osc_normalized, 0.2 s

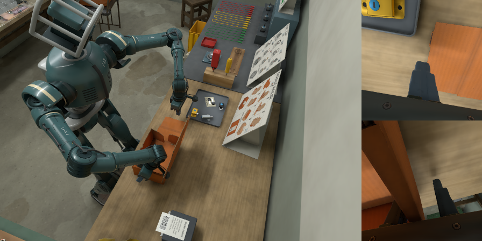R 425 -157 26, -35 -19 -92, 22 -97 12, 36. L 398 253 53, -1 5 -100, 10 -99 -5, 0. Base. Camera 804 -584 1100, -27 58 -77, 88 47 5

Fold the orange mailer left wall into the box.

[0.000, 0.000, 0.000, 0.000, 0.000, 0.000, 0.35, -0.001, 0.028, -0.158, 0.004, -0.010, 0.059, 1.00, 0.000, 0.000, 0.000]
